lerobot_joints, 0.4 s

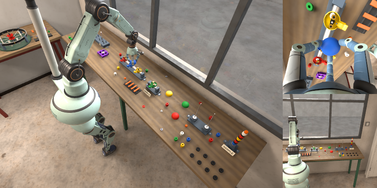R joints -5 31 104 -1 39 -165, 484 39 129, 0 0 -100, -99 16 0, 50, tips 0 -31 146, 30 17 146, -28 17 146. Torso joints 301. Base. Camera -192 -851 1021, 42 49 -76, 76 -65 0
{"j1.pos": -4.7, "j2.pos": 30.9, "j3.pos": 104.2, "j4.pos": -1.2, "j5.pos": 38.8, "j6.pos": -165.0, "grip.pos": 35, "thumb_x.pos": 0.0, "thumb_y.pos": -31.3, "thumb_z.pos": 146.2, "index_x.pos": 30.3, "index_y.pos": 17.1, "index_z.pos": 146.2, "middle_x.pos": -27.9, "middle_y.pos": 16.6, "middle_z.pos": 146.3, "t1.pos": 300.7, "forward.pos": 0.0, "left.pos": 0.0, "turn_left.pos": 0.0}

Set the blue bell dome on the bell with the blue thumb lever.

{"j1.pos": -9.1, "j2.pos": 34.0, "j3.pos": 99.9, "j4.pos": -1.5, "j5.pos": 39.6, "j6.pos": -163.4, "grip.pos": 24, "thumb_x.pos": 0.0, "thumb_y.pos": -21.6, "thumb_z.pos": 143.0, "index_x.pos": 17.8, "index_y.pos": 9.8, "index_z.pos": 142.0, "middle_x.pos": -15.2, "middle_y.pos": 9.6, "middle_z.pos": 142.3, "t1.pos": 300.7, "forward.pos": 0.0, "left.pos": -0.2, "turn_left.pos": 0.0}
